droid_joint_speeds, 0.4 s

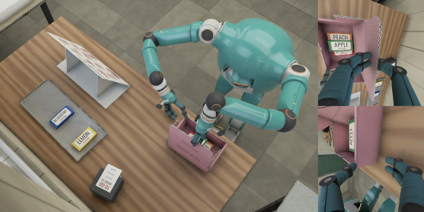R joints 55 67 -20 116 -80 64 -49, 477 -130 63, 13 73 -67, 14 -68 -72, 66, tips 0 -43 145, 12 41 147, -12 41 146. L joints 133 43 -67 73 -97 99 59, 626 49 291, 40 2 -92, 92 1 40, 0, tips 0 10 145, 12 -6 146, -12 -6 146. Torso joints 376. Base. Camera 1057 200 1479, -35 -28 -89, -61 79 -1

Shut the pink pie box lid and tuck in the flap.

[0.00, 0.00, 0.00, -0.01, 0.00, 0.00, -0.01, 0.59, 0.000, 0.000, 0.000, 0.000, 0.000, 0.000, 0.000, 0.000, 0.000, -0.13, 0.33, -0.20, 1.29, -0.91, -0.24, 0.93, 1.00, 0.000, 0.000, 0.000, 0.000, 0.000, 0.000, 0.000, 0.000, 0.000, 0.000, 0.000, 0.000, 0.000]
